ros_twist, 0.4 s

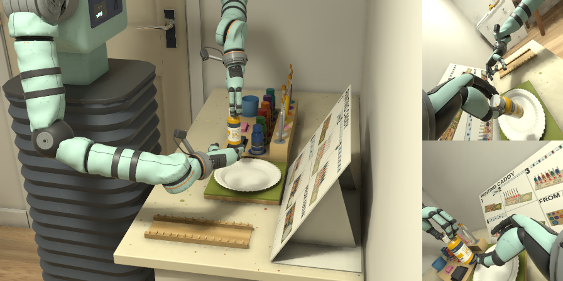R 422 -122 158, -14 98 -17, 99 14 -1, 32, tips 13 8 105, 13 70 106, 5 37 62. L 406 -2 205, 0 0 -100, -39 92 0, 19, tips 13 -23 104, 20 -55 105, 5 -54 105. Base. Camera 747 -1318 780, -27 86 -44, 96 28 -3

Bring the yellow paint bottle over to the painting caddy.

right_twist: {linear: {x: 0.000, y: 0.001, z: 0.000}, angular: {x: 0.00, y: 0.00, z: 0.00}}
right_gripper: {position: 0.033}
right_thumb: {thumb_x: 0.000, thumb_y: 0.000, thumb_z: 0.000}
right_index: {index_x: 0.000, index_y: 0.000, index_z: 0.000}
right_middle: {middle_x: 0.000, middle_y: 0.000, middle_z: 0.000}
left_twist: {linear: {x: 0.000, y: 0.001, z: 0.000}, angular: {x: 0.00, y: 0.00, z: 0.00}}
left_gripper: {position: 0.005}
left_thumb: {thumb_x: 0.000, thumb_y: 0.000, thumb_z: 0.000}
left_index: {index_x: 0.000, index_y: 0.000, index_z: 0.000}
left_middle: {middle_x: 0.000, middle_y: 0.000, middle_z: 0.000}
cmd_vel: {linear: {x: -0.007, y: 0.025}, angular: {z: 0.132}}
